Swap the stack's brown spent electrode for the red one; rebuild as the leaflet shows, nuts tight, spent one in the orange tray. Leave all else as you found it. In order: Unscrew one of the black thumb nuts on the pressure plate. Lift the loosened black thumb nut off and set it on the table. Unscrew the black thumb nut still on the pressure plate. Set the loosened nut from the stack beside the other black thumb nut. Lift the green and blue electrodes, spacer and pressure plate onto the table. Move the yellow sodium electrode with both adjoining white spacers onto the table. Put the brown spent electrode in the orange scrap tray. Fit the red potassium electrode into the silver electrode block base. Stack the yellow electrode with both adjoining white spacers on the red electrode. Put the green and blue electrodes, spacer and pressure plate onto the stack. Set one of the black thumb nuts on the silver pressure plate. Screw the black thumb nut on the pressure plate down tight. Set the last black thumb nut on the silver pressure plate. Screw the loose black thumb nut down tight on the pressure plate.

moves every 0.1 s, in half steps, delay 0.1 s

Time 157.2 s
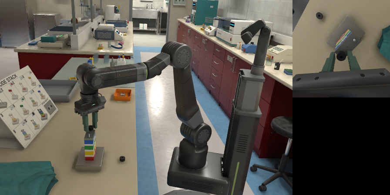C521 R449634493500600500451500413032e535560525

R503498501501380502500
R503498501500382500500
R503498501500418500500
R501498502500466500500
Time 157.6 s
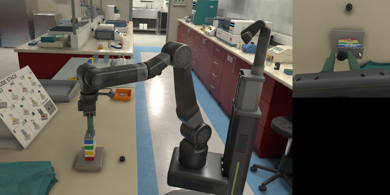C521 R449634493500600500528500404032e535560525

R501498502498492501500
hold
hold
R503498503500500500487
hold
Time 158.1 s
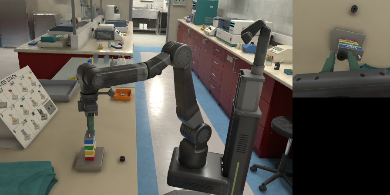C521 R450634493500600500532500405032e535560526

hold
hold
hold
hold
R501500502500502500500
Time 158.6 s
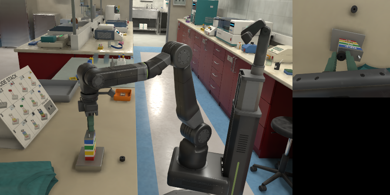C521 R450634493500600500532500405023e535560526

R501500502500536500495
R501500502500584500500
R501500502500612500500
R501500502500618500500
